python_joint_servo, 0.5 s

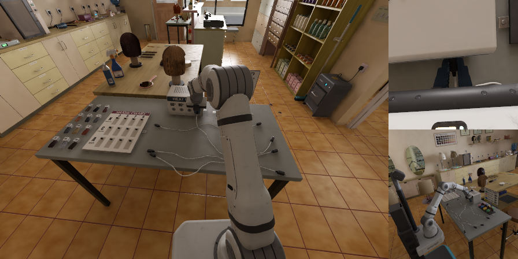R joints -11 39 84 -12 38 27, 741 107 56, 36 -5 -93, -14 -99 0, 13. Torso joints 353. Base. Camera 6 148 609, 72 -2 -69, -3 -100 0
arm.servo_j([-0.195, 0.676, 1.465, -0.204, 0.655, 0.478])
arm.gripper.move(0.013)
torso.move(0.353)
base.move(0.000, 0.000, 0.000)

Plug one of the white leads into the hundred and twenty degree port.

arm.servo_j([-0.195, 0.675, 1.466, -0.204, 0.655, 0.479])
arm.gripper.move(0.030)
